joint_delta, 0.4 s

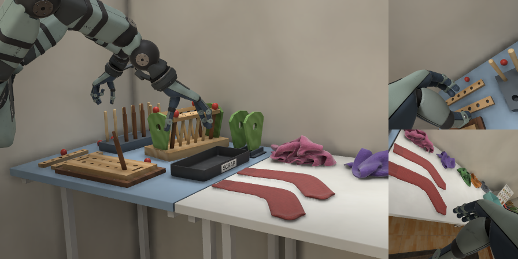R joints 150 33 28 110 38 -4 -23, 542 -238 253, 0 0 -100, 100 1 0, 81, tips 13 -10 103, 18 89 104, 3 90 105, -11 90 102. L joints 129 11 -23 79 48 -61 84, 422 514 211, 3 5 -100, 85 -53 0, 37, tips 12 -14 104, 20 -64 105, 6 -64 106, -9 -34 55. Torso joints 725. Base. Camera 227 -1532 531, 24 95 -21, 97 -26 -4

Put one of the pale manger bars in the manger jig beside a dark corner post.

L361598376249406404384501t500500500i500500500m500500500r500500500 B500500500
